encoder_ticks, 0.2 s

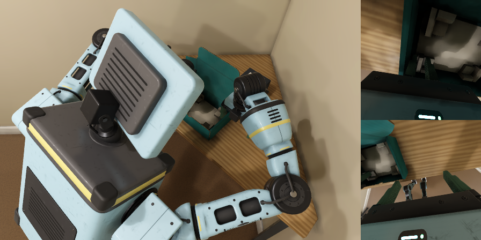R joints 131 38 -77 99 -80 106 -116, 513 -184 176, -1 1 -100, -1 -100 -1, 110. L joints 134 24 -104 95 -81 79 -112, 529 89 37, 0 0 -100, -1 -100 0, 21. Torso joints 314. Base. Camera 26 -382 945, 40 39 -83, 69 -73 -1
3542,2482,1166,3175,1141,3252,726,110,3570,2321,860,3129,1124,2949,777,21,314,0,0,2048

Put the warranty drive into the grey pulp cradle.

3542,2482,1166,3175,1141,3252,727,110,3590,2325,876,3129,1143,2972,774,21,314,0,0,2048
